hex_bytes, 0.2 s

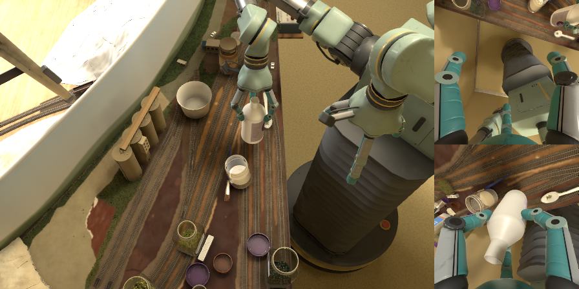R 70 909 591, -2 93 -37, 88 19 44, 59, tips 0 -36 146, 32 18 146, -34 20 146. L 253 673 367, 0 100 0, -69 0 73, 142, tips 0 82 147, 71 -41 147, -71 -41 147. Camera 2031, -3 88 48, 100 3 0

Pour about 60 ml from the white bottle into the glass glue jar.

800800800800800800B07800800800800800800800800800800800800800800800000800800800800800800800800800
